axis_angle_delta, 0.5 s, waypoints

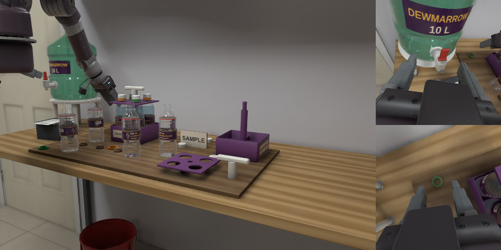R 635 -7 148, 56 -12 -82, -19 -98 2, 50. L 477 301 269, 87 -27 -42, -29 -96 1, 80. Base. Camera -367 -934 315, 86 48 -20, 49 -87 0

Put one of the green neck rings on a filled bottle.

right position: 0.3 0.2 -5.0; rotation: 0.25 -0.84 0.49 1.2; gripper: 4.7
left position: 0.0 0.0 0.0; rotation: -0.22 -0.40 -0.89 0.1
base: 0.0 0.0 0.0
